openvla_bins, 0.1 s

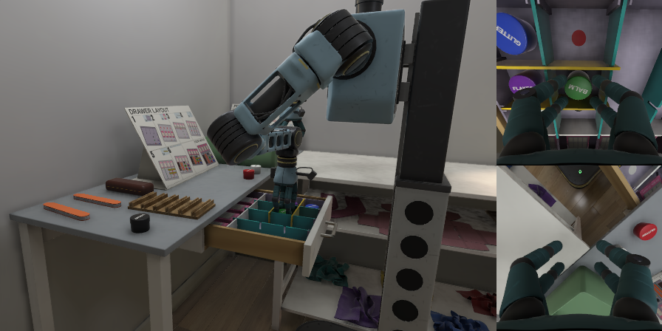R 165 -101 1247, -2 98 21, -92 7 -38, 46, tips 19 -31 131, 19 32 131, -19 31 131, -19 -31 131. L 115 131 978, -2 98 21, -37 19 -91, 33, tips 19 25 131, 19 -25 131, -19 -25 131, -19 25 131. Base. Camera 384, 2 -98 -21

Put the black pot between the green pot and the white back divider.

128 128 128 128 128 128 106 128 128 128 128 128 128 128 128 128 128 128 128 117 123 119 128 128 128 100 128 130 128 128 125 128 128 126 128 128 131 128 128 128 128
